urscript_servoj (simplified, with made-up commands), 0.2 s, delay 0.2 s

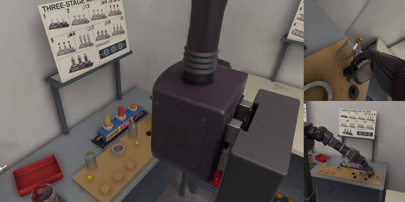R joints 6 56 -30 73 20 -67 107, 354 -527 46, -1 0 -100, 5 -100 0, 31, tips 13 17 104, 20 60 106, 5 61 105, -8 34 55, -18 33 50. Torso joints 851. Base. Camera -91 410 852, 42 -70 -58, -85 -53 2
servoj([0.1088, 0.9779, -0.5320, 1.2682, 0.3452, -1.1734, 1.8628])
rq_move(156)
set_thumb([0.013, 0.017, 0.104])
set_index([0.020, 0.060, 0.106])
set_middle([0.005, 0.061, 0.105])
set_ring([-0.008, 0.034, 0.055])
set_little([-0.018, 0.033, 0.050])
set_torso([0.851])
set_base([0.000, 0.000, 0.0000])

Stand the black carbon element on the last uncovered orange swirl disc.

servoj([0.1133, 0.9644, -0.5357, 1.2471, 0.3340, -1.1605, 1.8628])
rq_move(198)
set_thumb([0.013, 0.023, 0.105])
set_index([0.020, 0.052, 0.106])
set_middle([0.005, 0.054, 0.105])
set_base([0.000, 0.000, -0.0001])
